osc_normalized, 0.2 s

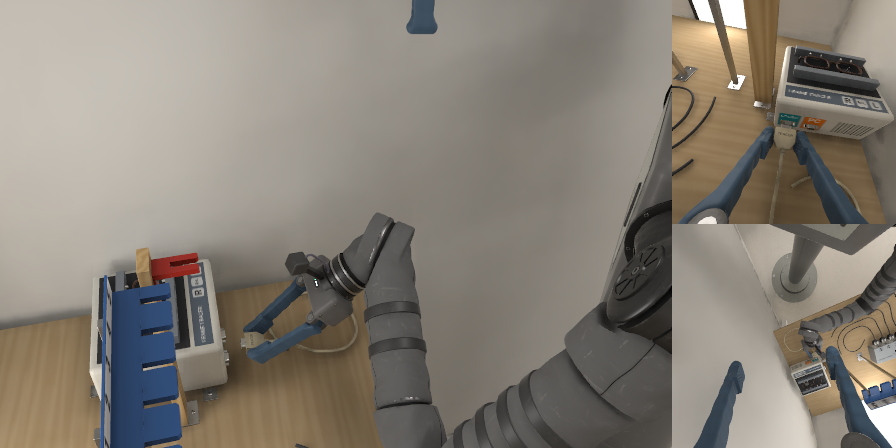R 416 0 546, 0 0 -100, -45 89 0, 124. L 542 229 69, 59 50 -63, 65 -76 0, 30. Camera 137 761 883, 34 -67 -66, -89 -46 0

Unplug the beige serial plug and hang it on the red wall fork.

[0.000, 0.000, 0.000, 0.000, 0.000, 0.000, -1.00, -0.022, 0.035, 0.192, 0.131, -0.156, -0.014, 0.67]
